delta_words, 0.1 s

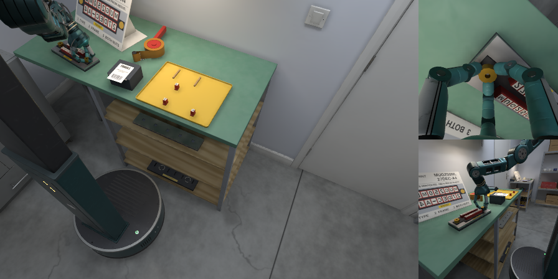R -580 896 1089, 0 100 0, -92 0 39, 22, tips 0 -20 152, 16 9 152, -17 10 151. Base. Camera 1836, 4 82 56, 100 -5 0

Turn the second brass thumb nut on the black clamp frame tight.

R right 2 up 1 near 1 cw 15 close 15t500513494i483490490m516491491 B500500500
